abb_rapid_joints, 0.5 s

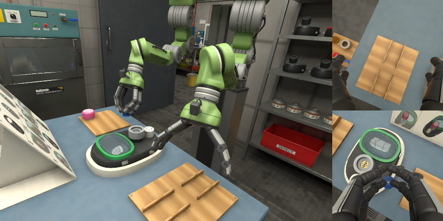R joints -27 -31 94 42 30 -89 109, 530 45 136, 41 27 -87, 55 -83 0, 0, tips 18 -7 146, 18 6 146, -18 13 146, -18 -11 146. L joints 26 -23 81 55 148 103 -122, 537 417 145, 41 20 -89, 43 -90 0, 126, tips 18 90 136, 18 -90 137, -18 -90 136, -18 90 137. Torso joints 755. Base. Camera 819 675 435, -57 -72 -39, -80 59 6
T_ROB_R: MoveAbsJ [-26.7,-30.7,93.7,41.6,29.8,-89.3,109.3], vmax, fine, tool0;
T_ROB_R: g_MoveTo 0.0;
T_ROB_R: Set_thumb [18.4,-6.9,146.2];
T_ROB_R: Set_index [18.4,6.2,146.1];
T_ROB_R: Set_middle [-18.4,13.2,146.4];
T_ROB_R: Set_ring [-18.4,-10.5,146.5];
T_ROB_L: MoveAbsJ [25.7,-23.2,81.0,54.6,147.8,103.0,-122.1], vmax, fine, tool0;
T_ROB_L: g_MoveTo 126.1;
T_ROB_L: Set_thumb [18.4,90.4,136.0];
T_ROB_L: Set_index [18.4,-90.2,136.5];
T_ROB_L: Set_middle [-18.4,-90.2,136.5];
T_ROB_L: Set_ring [-18.4,89.8,136.6];
Set_torso [755.5];
Set_base [0.0,0.0,0.0];

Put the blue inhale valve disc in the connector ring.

T_ROB_R: MoveAbsJ [-33.7,-16.1,84.8,33.5,30.8,-84.9,102.3], vmax, fine, tool0;
T_ROB_R: Set_thumb [18.4,-4.6,145.6];
T_ROB_R: Set_index [18.4,2.9,144.7];
T_ROB_R: Set_middle [-18.4,8.1,144.3];
T_ROB_R: Set_ring [-18.4,-5.6,144.6];
T_ROB_L: MoveAbsJ [25.7,-23.4,81.1,54.7,147.8,103.1,-122.1], vmax, fine, tool0;
T_ROB_L: Set_thumb [18.4,90.4,136.1];
T_ROB_L: Set_index [18.4,-90.1,136.6];
T_ROB_L: Set_ring [-18.4,89.8,136.7];
